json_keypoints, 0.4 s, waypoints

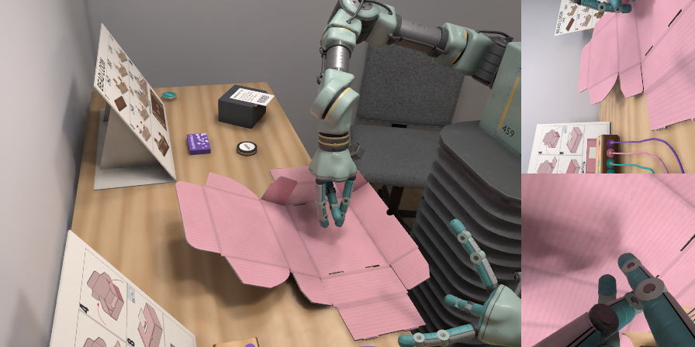R 508 -5 57, -1 23 -97, -2 97 23, 30, tips 0 34 130, 13 12 156, -15 8 155. L 441 251 109, 56 -82 -14, -61 -30 -73, 142, tips 0 109 127, 95 -55 129, -95 -55 129. Base. Camera 850 680 675, -21 -79 -57, -97 23 4
{"right": {"points": [509.4, -32.9, 173.5, 508.9, -29.2, 50.9, 507.7, 19.3, 62.6], "thumb": [0.0, 33.7, 129.8], "index": [12.8, 12.3, 155.7], "middle": [-15.4, 8.0, 155.0]}, "left": {"points": [373.6, 348.5, 126.1, 391.3, 226.7, 49.8, 490.6, 274.5, 168.7], "thumb": [0.0, 108.6, 127.3], "index": [95.5, -55.0, 128.8], "middle": [-95.4, -54.6, 128.8]}, "base": [0.0, 0.0, 0.000]}

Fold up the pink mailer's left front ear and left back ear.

{"right": {"points": [509.5, -31.4, 129.3, 509.3, -27.2, 6.9, 508.2, 21.2, 18.7], "thumb": [0.0, 33.4, 130.1], "index": [12.7, 12.3, 155.7], "middle": [-15.6, 8.0, 155.0]}, "left": {"points": [373.5, 347.9, 127.6, 390.3, 226.4, 50.6, 489.7, 272.7, 170.0], "thumb": [0.0, 108.2, 128.0], "index": [95.6, -54.9, 128.7], "middle": [-95.8, -54.9, 128.4]}, "base": [-0.3, -0.3, 0.000]}
